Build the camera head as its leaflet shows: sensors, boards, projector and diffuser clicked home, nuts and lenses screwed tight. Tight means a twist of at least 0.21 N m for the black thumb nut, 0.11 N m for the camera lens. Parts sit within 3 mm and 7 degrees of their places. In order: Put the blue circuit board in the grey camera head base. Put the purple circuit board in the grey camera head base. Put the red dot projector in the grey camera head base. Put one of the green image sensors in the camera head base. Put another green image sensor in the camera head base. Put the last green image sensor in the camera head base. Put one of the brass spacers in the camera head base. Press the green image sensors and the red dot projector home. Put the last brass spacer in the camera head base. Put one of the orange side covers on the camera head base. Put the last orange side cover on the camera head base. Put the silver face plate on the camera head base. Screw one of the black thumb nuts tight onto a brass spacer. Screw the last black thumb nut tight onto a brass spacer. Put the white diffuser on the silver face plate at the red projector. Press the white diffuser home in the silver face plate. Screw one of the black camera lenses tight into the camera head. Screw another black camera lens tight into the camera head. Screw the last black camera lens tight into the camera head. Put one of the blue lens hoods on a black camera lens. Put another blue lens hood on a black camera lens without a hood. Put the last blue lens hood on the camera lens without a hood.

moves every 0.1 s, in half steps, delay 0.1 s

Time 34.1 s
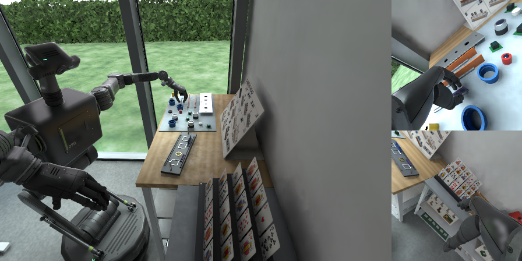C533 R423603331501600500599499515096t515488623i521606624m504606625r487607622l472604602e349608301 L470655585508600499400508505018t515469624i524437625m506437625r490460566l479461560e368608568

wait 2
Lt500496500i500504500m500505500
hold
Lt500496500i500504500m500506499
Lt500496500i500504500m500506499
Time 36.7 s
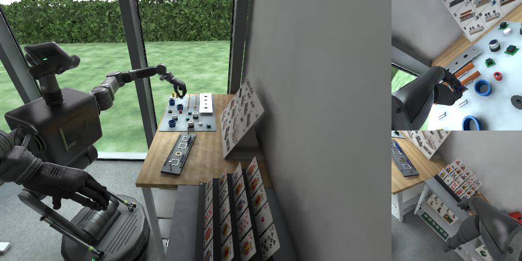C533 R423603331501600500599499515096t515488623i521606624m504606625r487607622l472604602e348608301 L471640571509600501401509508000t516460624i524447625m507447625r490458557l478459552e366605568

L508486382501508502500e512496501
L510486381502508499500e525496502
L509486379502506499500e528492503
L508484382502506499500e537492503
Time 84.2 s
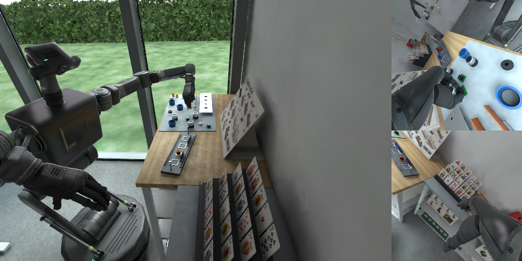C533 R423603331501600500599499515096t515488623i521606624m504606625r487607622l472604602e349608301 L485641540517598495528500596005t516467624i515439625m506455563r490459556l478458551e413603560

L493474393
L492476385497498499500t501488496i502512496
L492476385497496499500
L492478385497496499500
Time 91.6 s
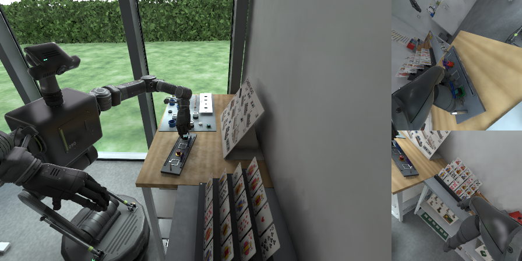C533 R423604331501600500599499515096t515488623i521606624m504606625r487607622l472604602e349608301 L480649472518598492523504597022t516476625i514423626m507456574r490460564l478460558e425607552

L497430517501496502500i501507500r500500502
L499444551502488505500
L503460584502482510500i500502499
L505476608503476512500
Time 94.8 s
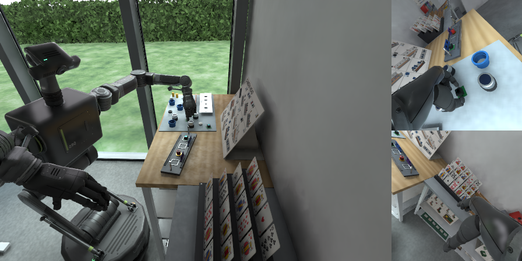C533 R423603331501600500599499515096t515488623i521606624m504606625r487607622l472604602e349608301 L482655524500600500482500598018t515476624i515431625m507456574r490460566l478460559e406603563

Lt500495500i500504500
Li501509500
Lt500495500i500504500
Lt499495500i500504500
Li500503500
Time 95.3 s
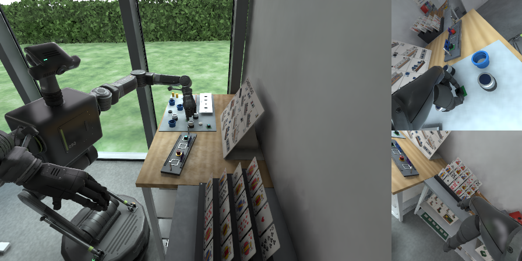C533 R423603331501600500599499515096t515488623i521606624m504606625r487607622l472604602e349608301 L482655524500600500482500598009t515470625i515437625m507456574r490460566l478460559e406603563

Lt500497499i500504499
Lt501487496i502513496m500500498r500500498l501500499
Lt503479492i504520492m500500497r500500497l501500497
L497496499t502480493m500500497
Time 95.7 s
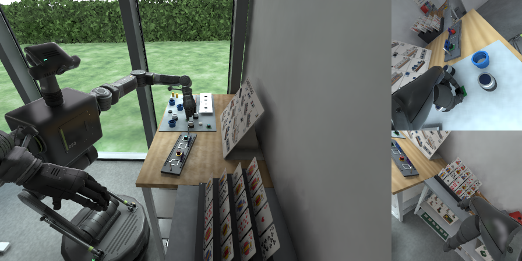C533 R423603331501600500599499515096t515488623i521606624m504606625r487607622l472604602e349608301 L482655524500600500482500598004t515467624i516440625m507456572r490460564l479460558e406603563

L497494499m500500497r500500497l501500498
L499482498t502482494i501518493m500500497r500500497l501500498
L500464500m500500497l500500498
L500448500t503483494i502517494m500500497r500500497l500500498
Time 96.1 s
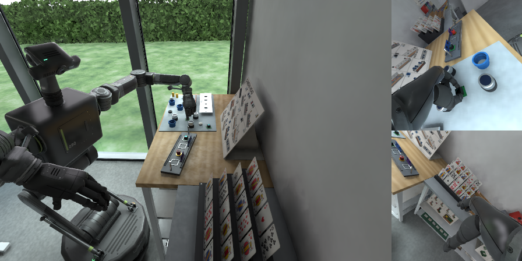C533 R423603331501600500599499515096t515488623i521606624m504606625r487607622l472604602e349608301 L482652524500600500482500598004t515467624i516440625m507456569r490460561l479460555e406603563

L497436499t503484494i503516494m500500497l500500498
L497446499t503484495i503515495m500500497r500499497l500499498
L497470499t502485495i502515495m500500497l500499498
Lt502486495m500500497r500499498
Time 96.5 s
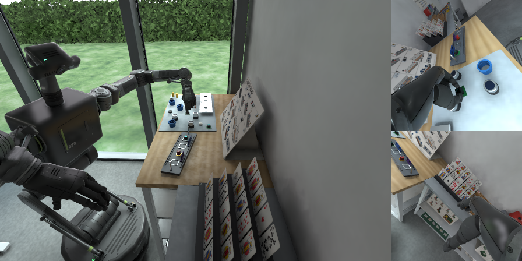C533 R423603331501600500599499515096t515488623i521606624m504606625r487607622l472604602e349608301 L482642525500600500482500598004t515467624i516439625m507456565r490459558l478459552e407602563

L499498498t502486496i502514495m500499498r500499499l500499499
Lt502487496i502514495r500499499
Lr500499499
Li501513496r500499499
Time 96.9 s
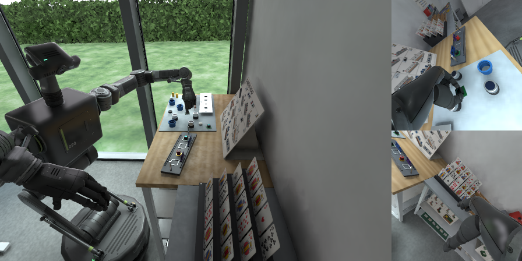C533 R423603331501600500599499515096t515488623i521606624m504606625r487607622l472604602e349608301 L482642524500600500482500598005t516467624i516440625m507455563r490458557l478458551e407602562

hold
hold
Lt501488497
Lt501489497i502512496
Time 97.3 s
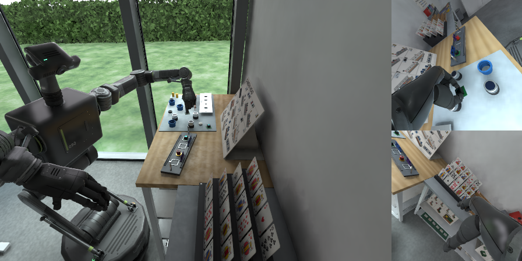C533 R423603331501600500599499515096t515488623i521606624m504606625r487607622l472604602e349608301 L482643524500600500482500598005t516467624i515439625m507455563r490458556l478458551e407602562

Li502511496
Lt501490497i502510497
L498494495t501491497i502509497
L496482473500504500500i501509497
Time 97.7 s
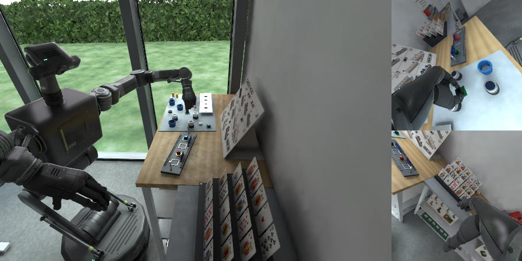C533 R423603331501600500599499515096t515488623i521606624m504606625r487607622l472604602e349608301 L482642524500600500482500598006t516468624i516439625m507455563r490458556l478458551e407602562

L496468447499510498500t501490497
L494464419499514498500t501488496i501511496
L492466400499518498500t501487496i502513496
L490468390499520498500t501486496
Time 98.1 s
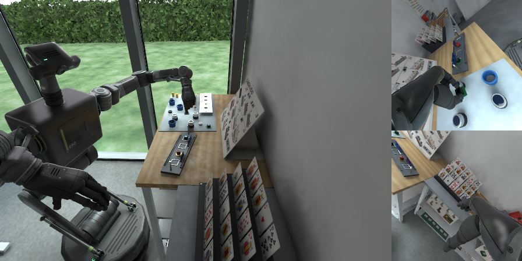C533 R423603331501600500599499515096t515488623i521606624m504606625r487607622l472604602e349608301 L481637510501600500491500600005t516467624i516440625m507455563r490458556l478458551e412603560

L491468390499520498500i502514495
L491476388499520498500
L491484388498520496500t501487496i502513495e556506464
L491496388497520497500t501488496i502512496e556506459
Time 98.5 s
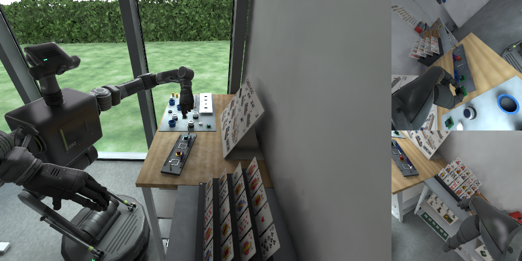C533 R423604331501600500599499515096t515488623i521606624m504606625r487607622l472604602e349608301 L480632488502600499505501600005t516467624i516440625m507455563r490458556l478458551e423606553

L491504388497520499500e558508454
L490520390497518499500t501487496i502513496
L490534397498518496500
L492552409499516498500
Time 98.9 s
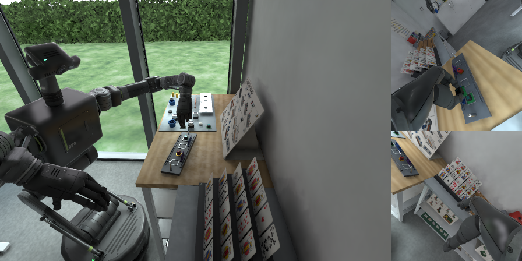C533 R423604331501600500599499515096t515488623i521606624m504606625r487607622l472604602e349608301 L478636465503600498519502598005t515467624i516440625m507455563r490458556l478458551e434608544

L494560428497514499500
L495562456497508499500
L495554480t501488497i502512496
L498532495
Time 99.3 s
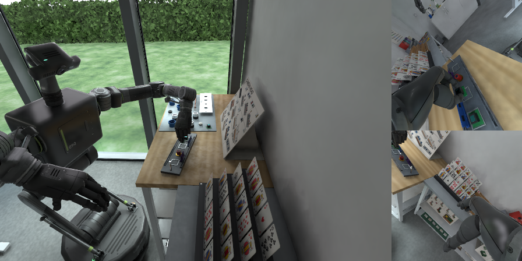C533 R423604331501600500599499515096t515488623i521606624m504606625r487607622l472604602e349608301 L477648455503600497525502597005t515467624i516439625m507455563r490458556l478458551e438613538

hold
L498500501t501490497i502511496
Li502510497
Lt500491497
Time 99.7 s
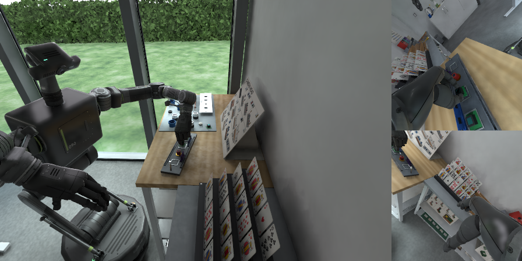C533 R423603331501600500599499515096t515488623i521606624m504606625r487607622l472604602e349608301 L477650455503600497525502597005t515468624i516440625m507455563r490458556l478458551e438614539

hold
hold
L499496503t501490497
Lt501489497i501511496
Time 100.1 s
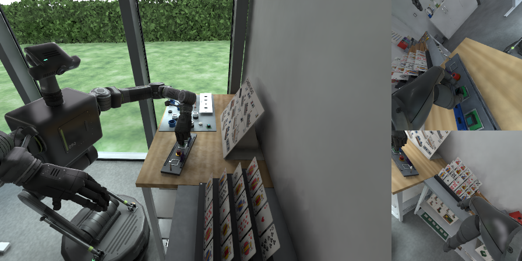C533 R423604331501600500599499515096t515488623i521606624m504606625r487607622l472604602e349608301 L477650455503600497525502597006t515468624i516439625m507455563r490458556l478458551e438614539

Li501512496
hold
Lt502488496
hold
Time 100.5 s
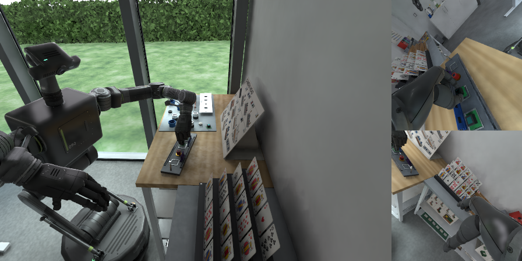C533 R423604331501600500599499515096t515488623i521606624m504606625r487607622l472604602e349608301 L477650455503600497525502597005t515468624i516440625m507455563r490458556l478458551e438614539

hold
Li502512496
Lt501487496i502513495
hold
hold
